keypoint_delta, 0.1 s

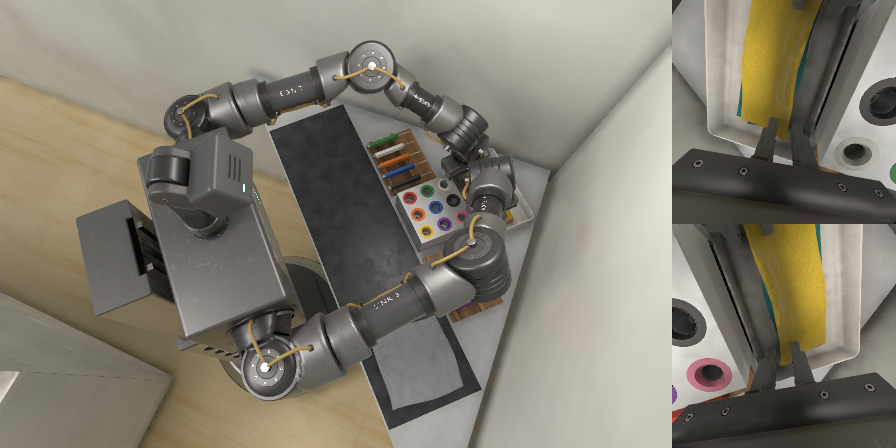R 336 1105 429, 18 98 7, 91 -19 36, 20. L 286 1106 552, 18 98 7, -91 19 -36, 20. Base. Camera 1969, -5 93 35, 100 6 0

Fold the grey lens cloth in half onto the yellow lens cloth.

R500481500 L500481499499500500499500500 B500500500
